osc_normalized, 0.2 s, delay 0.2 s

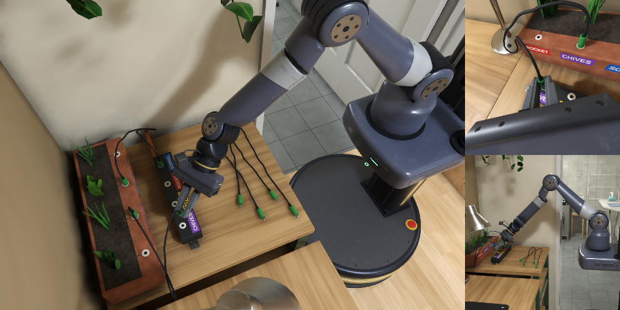R 707 35 98, 63 39 -68, 56 -82 5, 12. Base. Camera 740 435 906, -21 -52 -83, -92 39 0

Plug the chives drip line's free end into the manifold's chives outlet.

[0.004, 0.000, -0.043, 0.108, -0.115, -0.045, 1.00, 0.000, 0.000, 0.000]
